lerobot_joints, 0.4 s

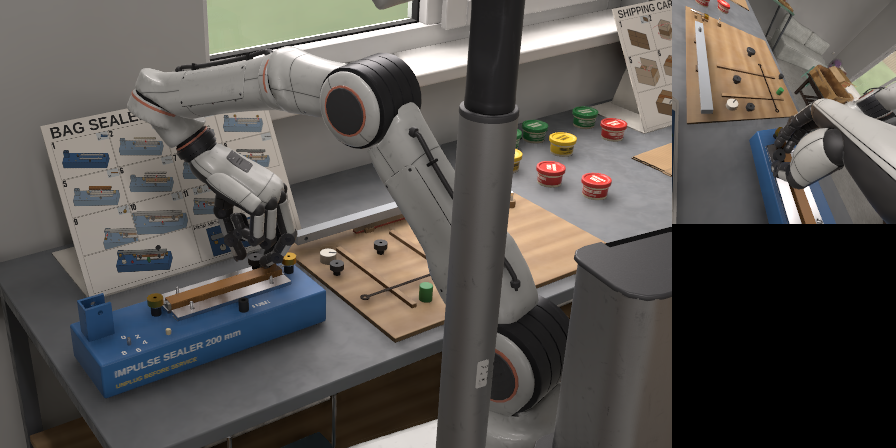R joints -24 35 74 -64 130 104, 579 145 104, 0 1 -100, -60 -80 -1, 25, tips 21 44 176, 34 90 178, 9 90 178, -14 57 94, -30 55 85. Torso joints 388. Base. Camera -729 631 887, 80 -39 -47, -43 -90 1
{"j1.pos": -24.1, "j2.pos": 35.3, "j3.pos": 73.8, "j4.pos": -63.9, "j5.pos": 129.9, "j6.pos": 104.4, "grip.pos": 18, "thumb_x.pos": 20.9, "thumb_y.pos": 43.7, "thumb_z.pos": 176.3, "index_x.pos": 34.1, "index_y.pos": 90.0, "index_z.pos": 178.2, "middle_x.pos": 8.7, "middle_y.pos": 90.1, "middle_z.pos": 178.1, "ring_x.pos": -13.9, "ring_y.pos": 57.4, "ring_z.pos": 94.0, "little_x.pos": -30.0, "little_y.pos": 55.5, "little_z.pos": 84.9, "t1.pos": 388.5, "forward.pos": 0.0, "left.pos": 0.0, "turn_left.pos": 0.0}

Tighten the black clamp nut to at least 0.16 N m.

{"j1.pos": -30.0, "j2.pos": 19.9, "j3.pos": 97.1, "j4.pos": -64.0, "j5.pos": 94.0, "j6.pos": 91.5, "grip.pos": 19, "thumb_x.pos": 20.5, "thumb_y.pos": 43.4, "thumb_z.pos": 176.4, "index_x.pos": 34.1, "index_y.pos": 89.6, "index_z.pos": 178.2, "middle_x.pos": 8.7, "middle_y.pos": 90.2, "middle_z.pos": 178.1, "ring_x.pos": -14.0, "ring_y.pos": 57.4, "ring_z.pos": 94.2, "little_x.pos": -30.4, "little_y.pos": 55.2, "little_z.pos": 85.0, "t1.pos": 388.5, "forward.pos": 0.1, "left.pos": 0.0, "turn_left.pos": 0.0}
